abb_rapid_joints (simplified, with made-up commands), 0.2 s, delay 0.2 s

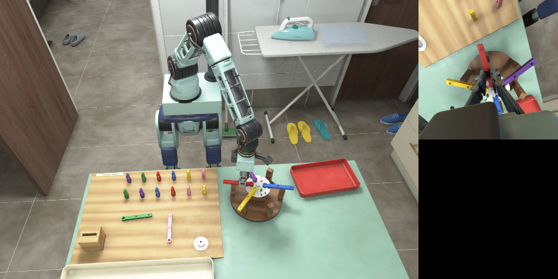R joints -22 35 6 102 -6 43 131, 473 221 125, 0 -2 -100, -99 17 0, 13. Torso joints 451. Base. Camera 1163 82 1131, -67 1 -74, 4 100 -2
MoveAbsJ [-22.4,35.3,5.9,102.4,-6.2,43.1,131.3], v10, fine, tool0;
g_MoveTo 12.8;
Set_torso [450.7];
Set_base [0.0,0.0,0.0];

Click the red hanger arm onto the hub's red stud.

MoveAbsJ [-22.4,35.0,5.9,102.0,-6.1,43.8,131.3], v10, fine, tool0;
g_MoveTo 0.0;
Set_base [0.0,0.1,0.0];
